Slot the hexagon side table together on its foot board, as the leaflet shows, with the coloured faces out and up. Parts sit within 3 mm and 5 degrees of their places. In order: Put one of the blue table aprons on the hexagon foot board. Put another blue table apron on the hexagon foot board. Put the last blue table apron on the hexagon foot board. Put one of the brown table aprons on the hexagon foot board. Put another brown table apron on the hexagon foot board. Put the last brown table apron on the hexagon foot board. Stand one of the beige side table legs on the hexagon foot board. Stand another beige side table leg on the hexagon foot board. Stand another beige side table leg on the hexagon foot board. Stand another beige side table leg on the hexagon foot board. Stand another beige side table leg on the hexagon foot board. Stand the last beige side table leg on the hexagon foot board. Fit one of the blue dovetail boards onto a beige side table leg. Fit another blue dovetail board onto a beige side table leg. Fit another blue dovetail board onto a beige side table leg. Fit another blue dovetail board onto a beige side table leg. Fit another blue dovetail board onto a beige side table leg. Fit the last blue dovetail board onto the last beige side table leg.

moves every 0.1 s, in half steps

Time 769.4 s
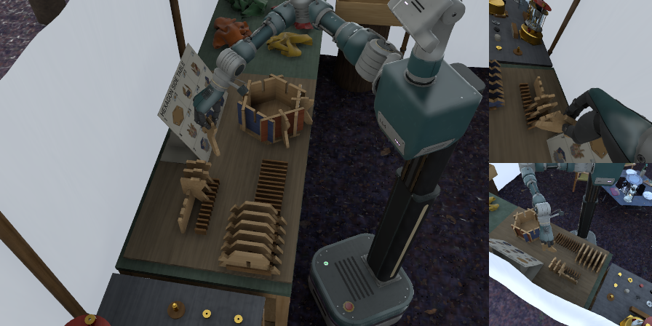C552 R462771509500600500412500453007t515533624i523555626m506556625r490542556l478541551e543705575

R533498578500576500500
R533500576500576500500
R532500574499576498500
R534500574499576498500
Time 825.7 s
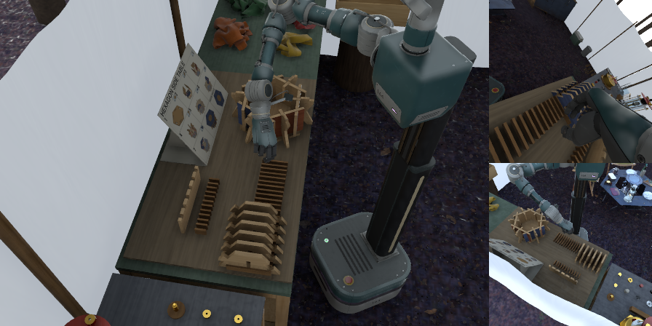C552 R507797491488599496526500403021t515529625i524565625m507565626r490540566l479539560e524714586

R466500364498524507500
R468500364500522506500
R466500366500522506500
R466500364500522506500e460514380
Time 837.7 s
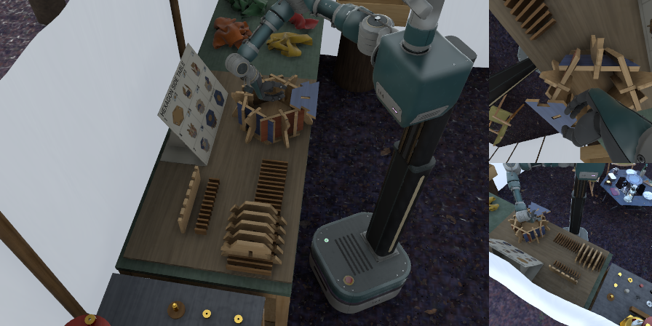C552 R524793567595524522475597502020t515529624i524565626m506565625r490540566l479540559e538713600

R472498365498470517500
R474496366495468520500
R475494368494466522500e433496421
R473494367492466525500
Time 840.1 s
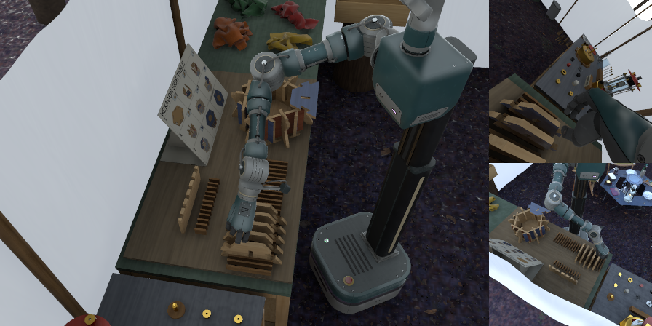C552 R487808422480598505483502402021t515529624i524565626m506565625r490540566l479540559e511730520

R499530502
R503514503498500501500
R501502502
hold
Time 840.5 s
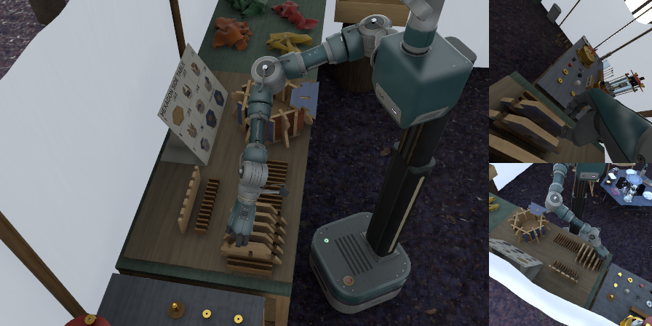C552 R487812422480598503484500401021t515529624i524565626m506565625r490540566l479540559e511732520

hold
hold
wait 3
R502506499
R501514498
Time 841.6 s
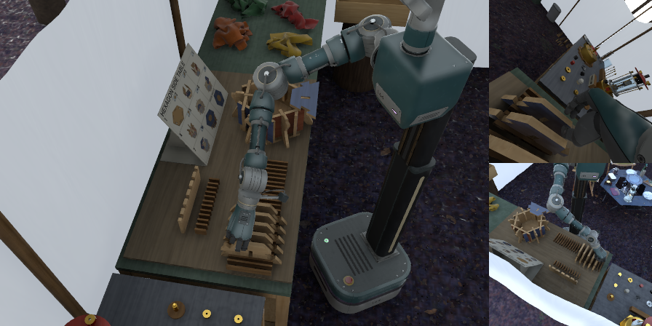C552 R486819422480598502483499401021t515529624i524565626m506565626r490540566l479540559e513737519

R504518499t500504500i500494500m500495500
R504514499t500504500i500494500m500494500
Rt500504500i500494500m500494500
Rt500504501i500494500m500494500
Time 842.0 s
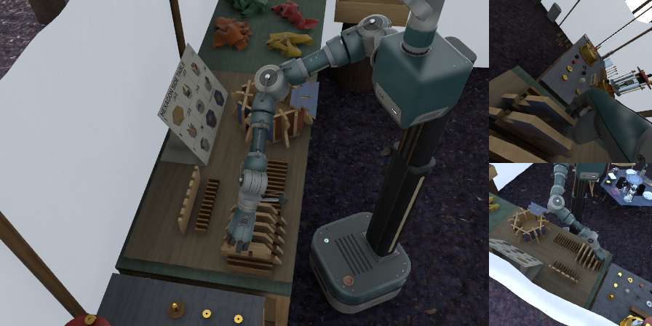C552 R486822422480598502483499401010t515533624i524558626m506558626r490540566l479540559e514739518

Rt500499500i500493499m500494499
Rt501504498i499497498m500498498
Rt501513496i498496498m499497498r500500498l500500498
R502494501t502520493i498495497m499495497r500500497
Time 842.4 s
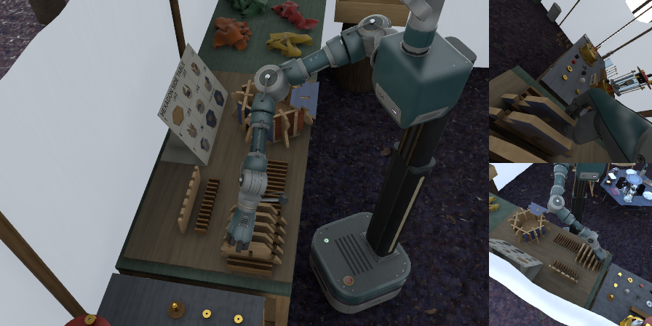C552 R486822422480598502483499401008t515533624i524556625m506556625r490540565l479540558e514739518

R504486499i498493497r500500497l501500497
R504470499i498491497m500492496r500500497
R504454499t502516495r500500497l501501498e487468506
R502426499i499490497r500500497l500500498
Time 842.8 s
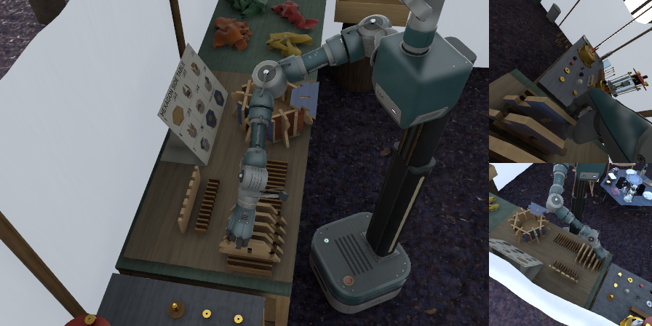C552 R486815422479598502483499401007t515534624i523556626m507556625r490540561l479540555e512736519

R504398499r500500497l500500498
R504378499
R504370499t501517494r500501498l500501498e482424519
R504384499
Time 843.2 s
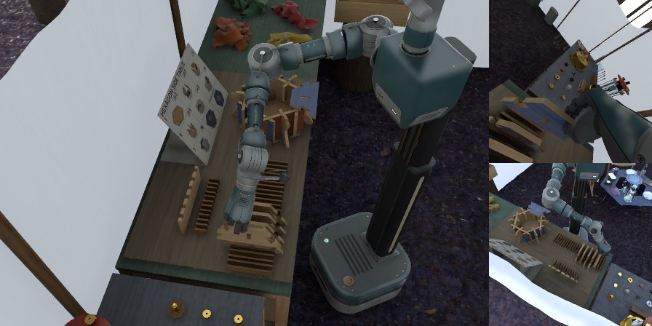C552 R486791422479598502483499401007t515534624i524556626m507556625r490540558l479541553e508723523

R504414499
R504452499t502517494r499501499l500501498
hold
R504496499
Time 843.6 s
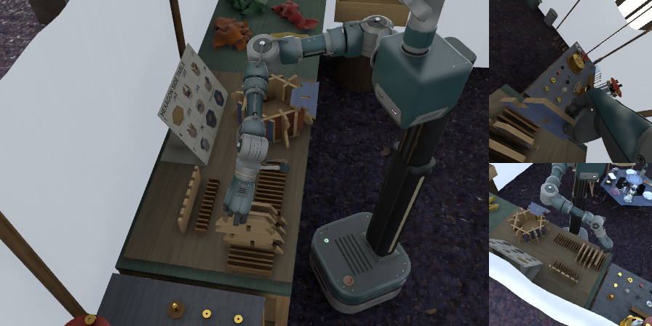C552 R486783422480598502483499401007t515534624i524556626m507556625r490541557l478542551e507716525

Rr500501499
hold
B500500499
B500500490
B500500473
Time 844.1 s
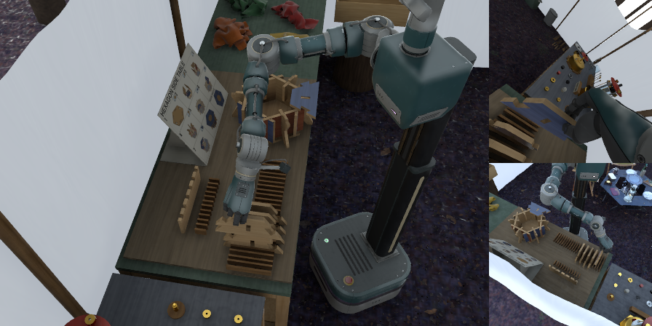C552 R486783423480598503483499402007t515534624i524556626m507556625r490542556l478542551e508716525

B499501453
B499501440
B499501434
B499501437
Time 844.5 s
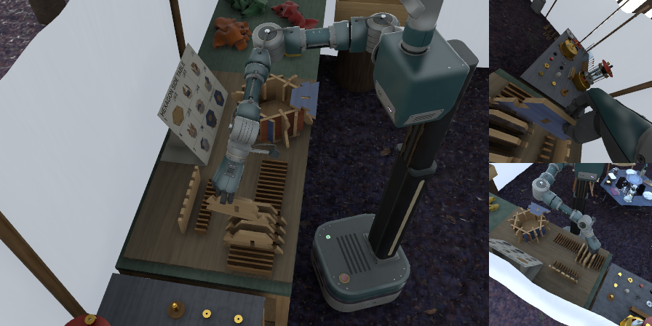C552 R476783444480598506468499405007t515534624i524556626m507556625r490542556l478542551e513716542

B499501447
B499501465
B500500484
hold
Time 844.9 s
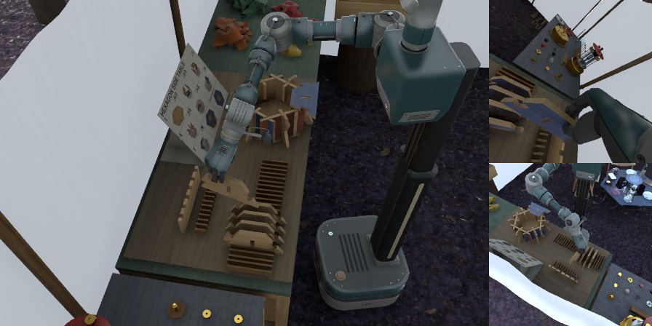C552 R471783460481598507458499409007t515534624i524556626m507556625r490542556l478542551e519716553

hold
hold
hold
hold
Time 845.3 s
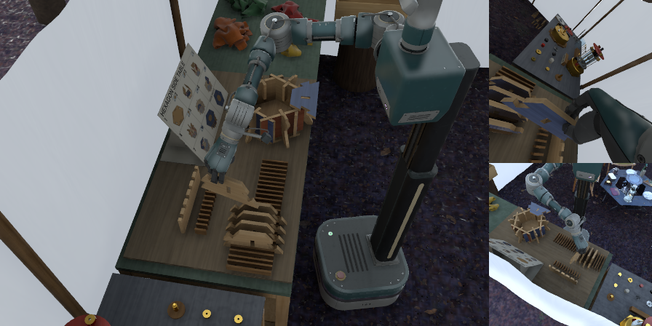C552 R471783460481598508458499409007t515534624i524556626m507556625r490542556l478542551e518716553

R510498514504500499500
R517500533508502498500
R528502565515504496500
R537502593523506492500
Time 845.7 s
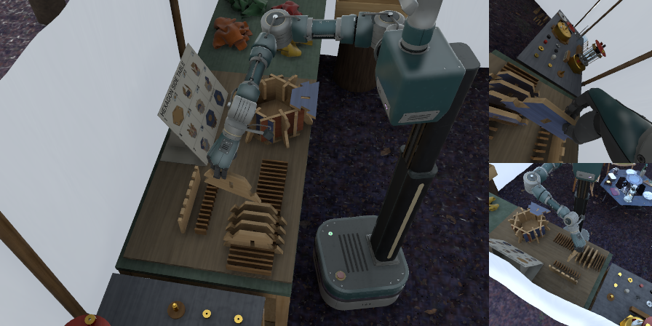C552 R474783466483598513457504410007t515534624i524556626m507556625r490542556l478542551e519715558

R545502612530508488500e513464555
R546504618536510486500
R546506618540510485500
R548506618543512482500
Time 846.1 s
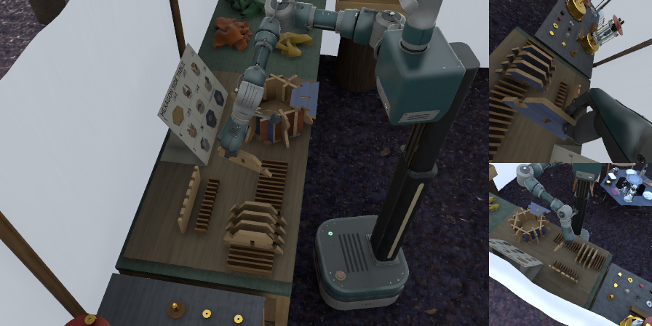C552 R483784491492593535453527416007t515534624i524556626m507556625r490542556l478542551e522708569

R547504620544512480500
R547506620546512479500e514472527
R547508620546512477500t503518494m499493497r500501500e513474524
R547508620546512477500
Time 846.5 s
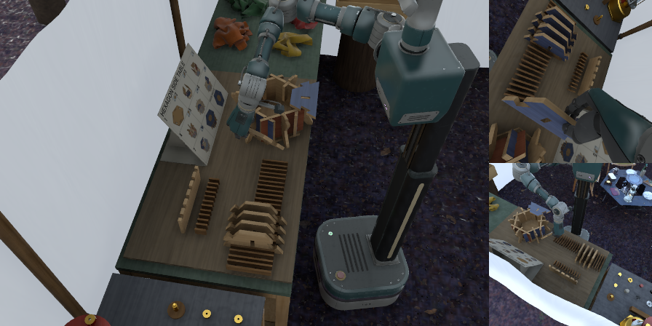C552 R492785516507579561452556433007t515534624i524556626m507556625r490542556l478542551e525703576

R545506622545514475500
R547508622547514473500
R545508622545514474500
R545510622543512474500e513498524
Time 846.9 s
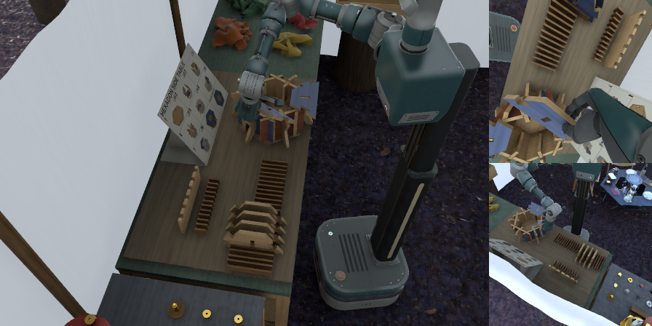C552 R501785542525555580459581458007t516534624i524556626m506556625r490543556l478542551e528703581

R546510624541512475500
R548508624538512473500
R548510626535512474500
R548508626533512477500e524512537
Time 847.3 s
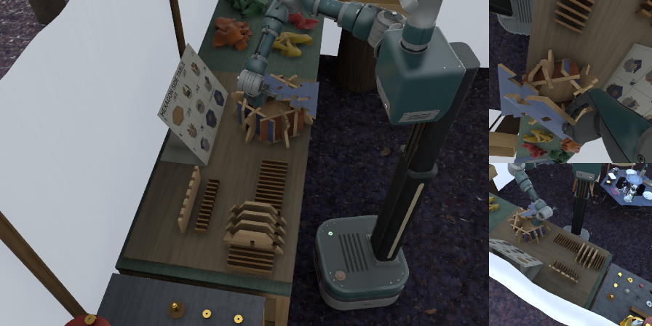C552 R511786567539527588472595483007t516534624i524556626m506556625r490543556l478542551e532704588

R548508626530510480500e530512542
R547508622524508481500e541524553
R547518620513508488500e554530562
R544528610505508495500
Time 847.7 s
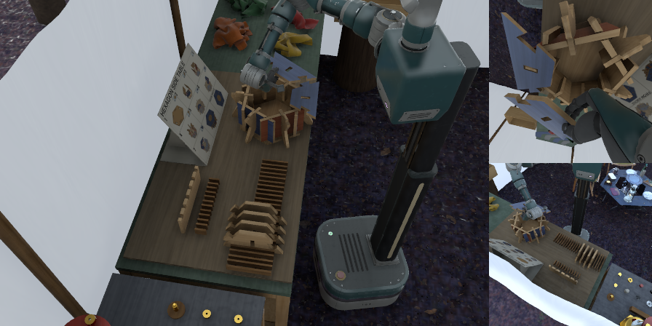C552 R520788593548508588483599501007t516534624i524556626m506556625r490543556l478542551e540708598

R532538580
R521544546t501517494i497490496m499494498
R509538516e515546510
R503524503e515540510
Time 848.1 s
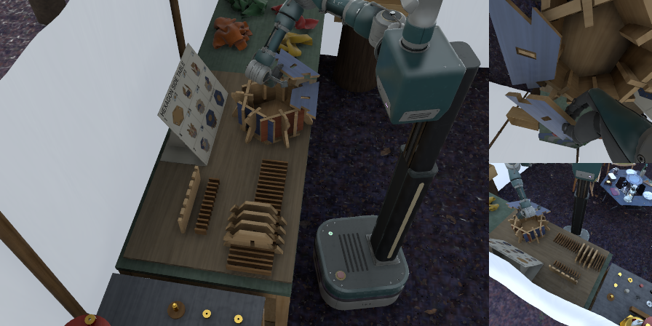C552 R524796605549507587484599501007t516534624i523556626m506556625r490543556l478542551e546713604

R502510501
R502502499501500502500
hold
hold
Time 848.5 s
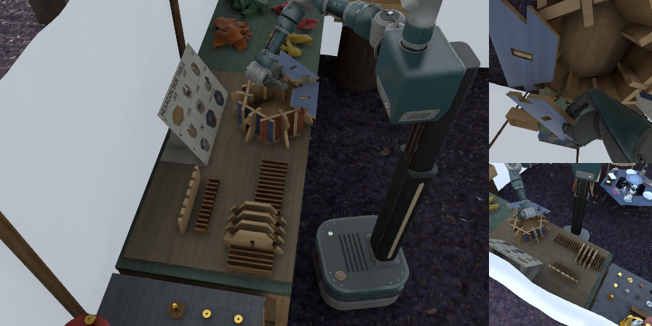C552 R524798605550507587483599501007t516534624i523556626m506556625r490543556l478542551e547715605

hold
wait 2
R501498496t500517494
hold
hold
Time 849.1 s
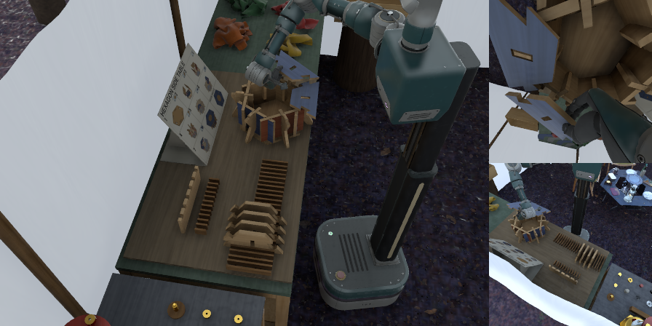C552 R524798605550507587483599501007t515534624i523556626m506556626r490543556l478542551e547715605

hold
R508506498494498500500
R512514497490496501500
R510518497492498500500
R506518498
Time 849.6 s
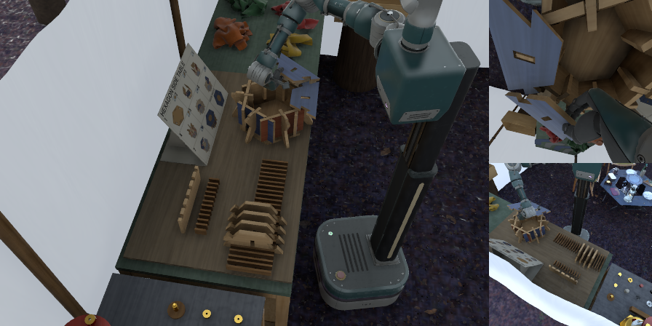C552 R525800605548512587483598496007t515534624i523556626m506556626r490543556l478542551e548716606

R501520498
R501520496
R496514493
R495506491
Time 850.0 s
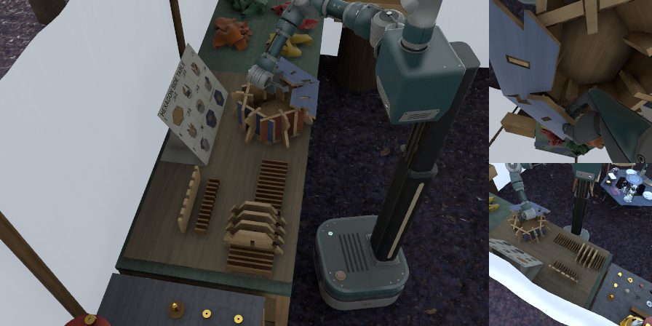C552 R525804604548512587483599496007t515534624i523556626m506556626r490543556l478542551e547718604

R495500491
R500498492
R500498494
R502498491
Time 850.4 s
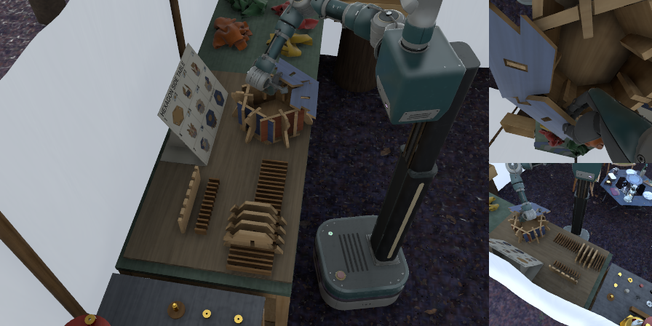C552 R524805603548512587483599496007t515534624i523556626m506556626r490543556l478542551e546718603

R502498491
R502500491
R501506496501500496500
R501512498503500489500
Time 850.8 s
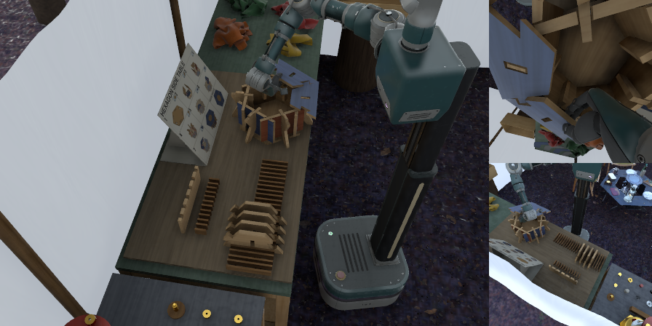C552 R524805602548511587484599496007t514534624i523556626m506556626r490543556l478542551e545719602

R502520501505498480500
R503526503503498474500t500517494m500494497
R502522501502498477500
R502516499500500484500
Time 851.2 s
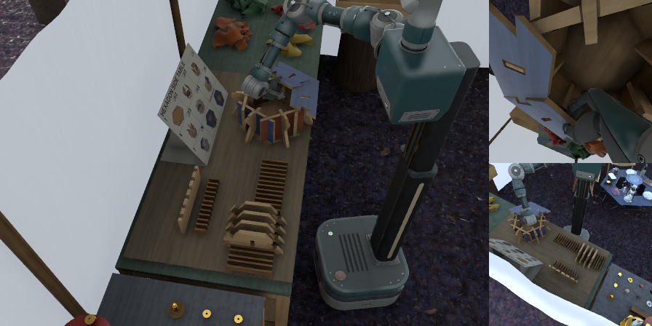C552 R524810603549502587499600498007t514534624i523556626m506556625r490543556l478542551e541724597

R503510497501498489500
R503510497500498492500
R501506498500498494500
hold
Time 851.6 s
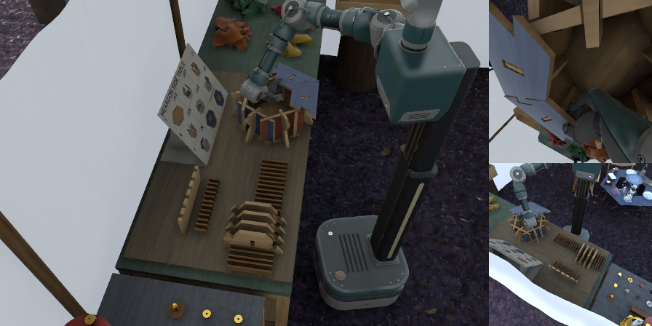C552 R524812603548499588506600498007t514534624i523556626m506556625r490543556l478542551e539727594

hold
hold
Rt500509497i499495498m500497499
R501498498t500501500i500500501m500499500
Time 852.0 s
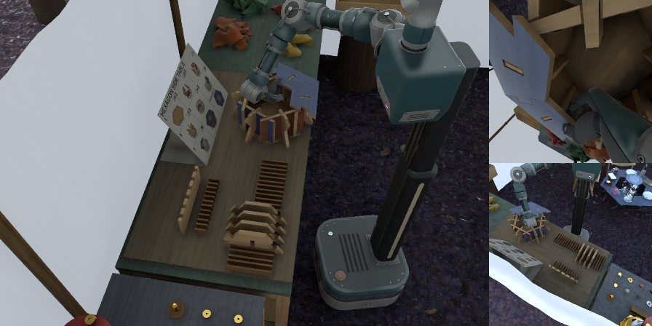C552 R524812603548498588506600498008t515534624i523557626m506556625r490543556l478542551e539727594

R498496492497500503500t500499500i500501500m500501500
R492494486491500506500t500499500i500501500m500502500
R485490475481500515500t500498499i500502499m500502499
R479482468476500519500t500498500i500502500m500503500
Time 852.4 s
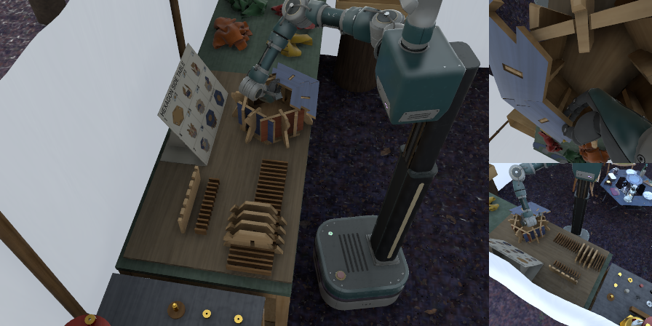C552 R521811599547509588499599490013t515531624i523559626m506559625r490543556l478542551e540725596

R483460476481500515500t500494500i500509499m500508500r500499502l500499503e515464525
R491440482490500509500t500496500r500498506e512458522
R495422464493500506500i500505499r500499505l501498506
R491420434492498508500t500501500i500499500m501500500l500499504
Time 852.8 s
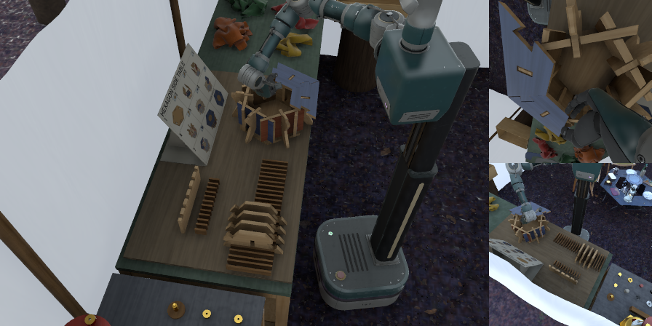C552 R519799593546520587493598481024t515527624i523567625m506566625r490541562l478540556e543717601

R484438401490494511500m500499500r500500502l500500503
R481468375490492511500r500500502l500500502
R477488361489492511500r500500502e447502440
R477494359487490512500r500500502e448502435
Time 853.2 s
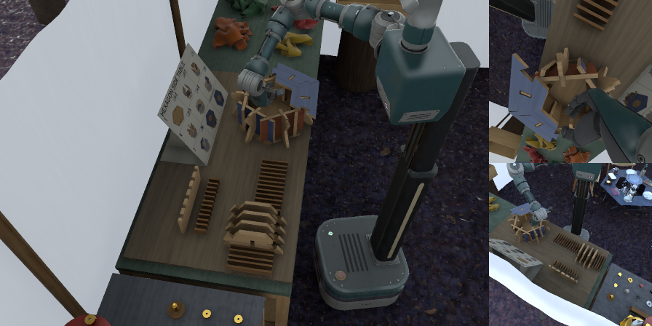C552 R514793569539530587486595473022t515528624i523565625m506565625r490541564l478540558e537714594

R478496363483490513500l501500501e454504438
R482496364480490511500r500499501e458510435
R482496364478490512500r500499501e462508436
R480496363477488514500r500499501l500499501e463504431
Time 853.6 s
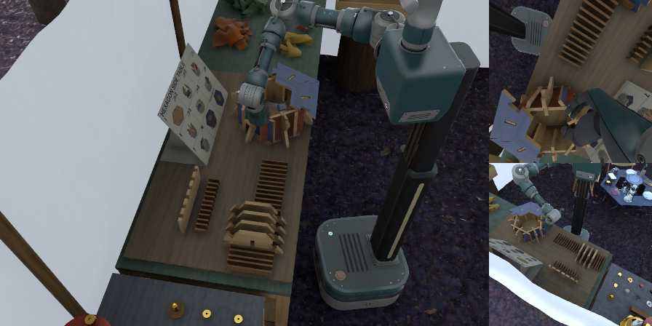C552 R509793541529545584481589459022t515528624i523565625m506565625r490540565l479540559e528715581

R478494363472488518500
R478492365466486519500
R481492366464486520500
R481494366462488521500
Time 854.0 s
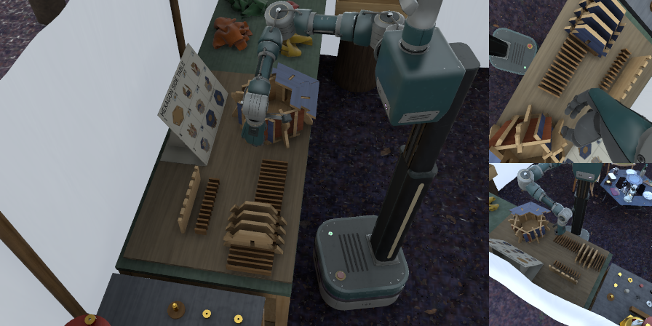C552 R504793514514566574475575438022t515528624i523565625m506565625r490540566l479539560e522717569

R479494367461488519500e485508452
R479496367460488519500e488510456
R479496367460486519500e490514455
R479498369461488517500
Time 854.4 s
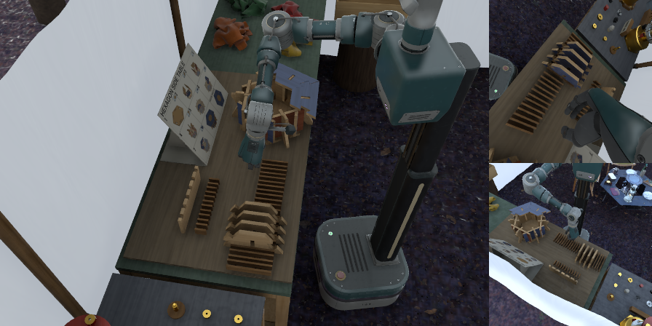C552 R499793486500584554473552419022t515528624i523565625m506565625r490540566l479539560e520719559

R477496369460488515500
R477498369462488514500
R477498367462488514500e497526443
R477502367464488514500
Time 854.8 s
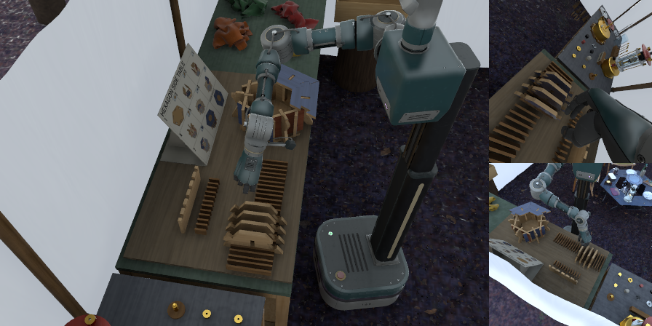C552 R494793459488595530477527406022t515528624i523565625m506565625r490540566l479539560e519724548

R476516370466490511500
R478534378470490510500
R481562397473492509500
R486582423475492509500
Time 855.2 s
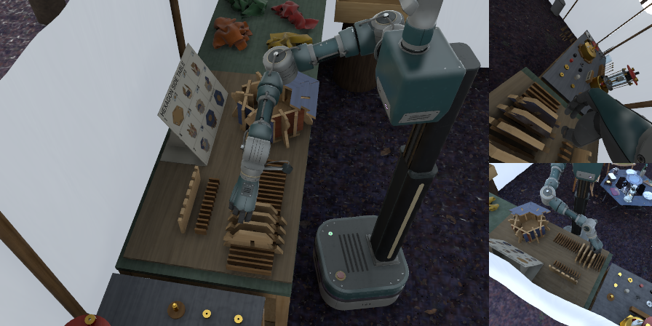C552 R490801435482598510482507402022t515528624i523565625m506565625r490540566l479539560e521733533

R491582459483496507500e522554467
R496562486491498505500
R500532500
hold
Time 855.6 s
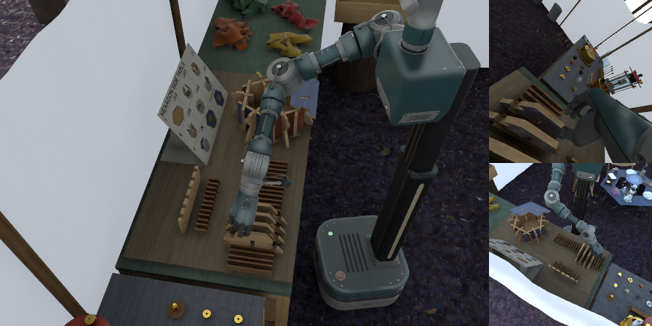C552 R489812431480598504484500401022t515528624i523565625m506565625r490540566l479539560e524741529

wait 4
R502500501
hold
R502500501
R502500501
hold
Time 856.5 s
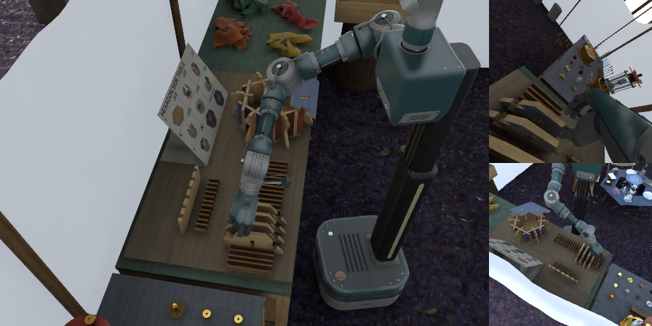C552 R489812431479598504483500401022t515528624i523565625m506565625r490540566l479539560e524742529

hold
hold
R502504499
R502512499
R502526499498502501500
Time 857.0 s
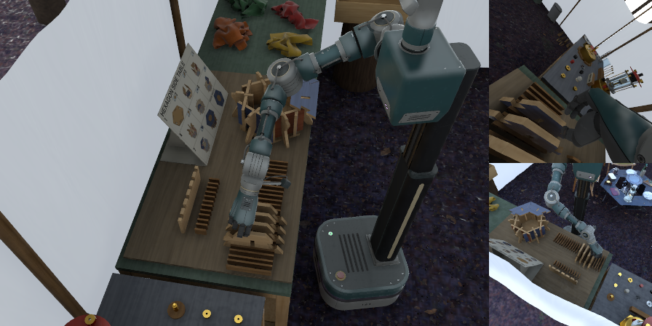C552 R488814431479598504483500401022t515528624i523565625m506565625r490540566l479539560e525742529

R502536499
R502536501
R502528499498500501500t500502500i500498500m500497500
R504520499t500504500i500495500m500495500
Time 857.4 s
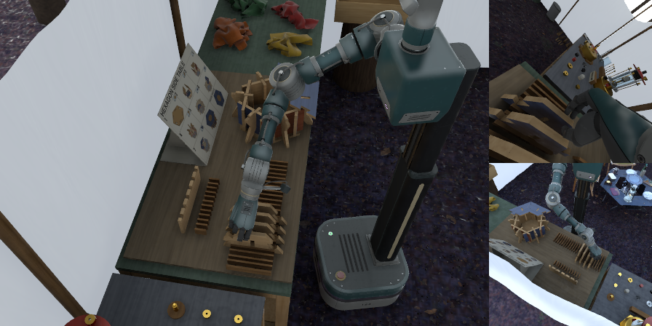C552 R488821432480598502483499402019t515529624i523563625m506563625r490540566l479539560e527746528

R504512499t500504500m500495500
Rt500504500i500495500m500495500
R502500499t500504500i500495500m500495500
Rt500504500i500495500m500494500
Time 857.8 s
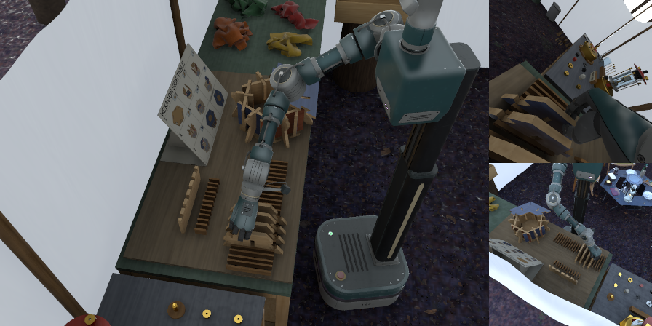C552 R488822431479598502483498402010t515533625i524558626m506558626r490540566l479539560e527747528

Rt500501500i500498500m500499499
Rt501507498i500497499m500497498r500500499l500501499
R502496499t502514495i499495497m500494496r500500497l501500497
R502488501t502518494i498492497m500492496l501500497
R504472499i498492497r500500497l501501497
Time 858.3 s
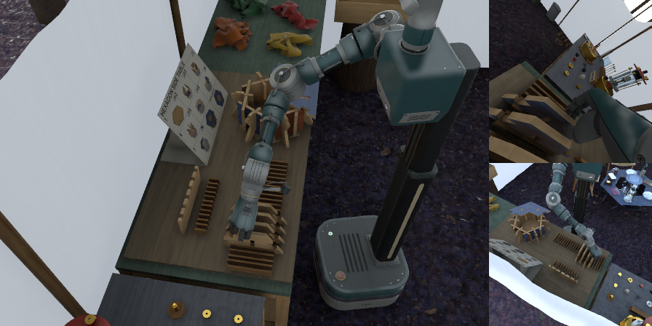C552 R488821431479598502483499402007t515535624i524557625m507557625r490540563l479539557e527747528

R504454499i498491497m499491496r500500497l501500497
R504430499r500500497l500500498e481462513
R502406501r500500497l500500498e476450519
R502386506e476442525
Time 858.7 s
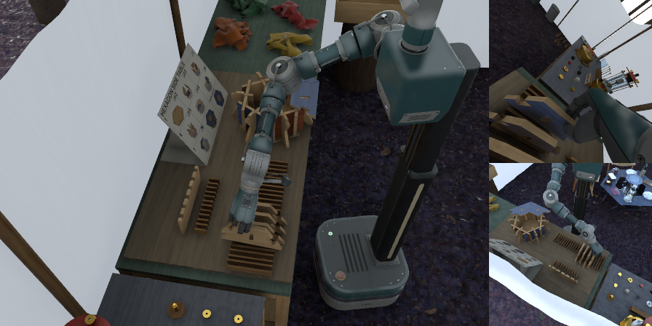C552 R488808432479598502483498402007t515534624i523557625m506556625r490540560l479539554e523740531

R504374515m499492497r500501497l500501498e476436533
R506386546506498498500e479434551
R510420584514498498500e484442573
R512458615522496498500t501517494r499501499l500501499e491452583
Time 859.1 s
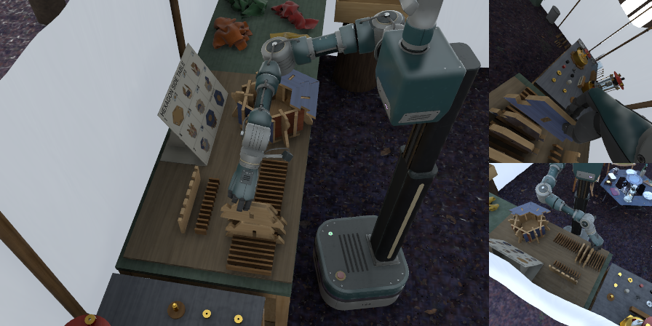C552 R489787440479598506483502401007t515534624i523557625m506556625r490541557l479540552e519728541

R514486631529494499500e499462583
R513498633535492499500e504464576
R513506633539492500500r500502499l500501499e507466566
R514508631543492499500e507462558
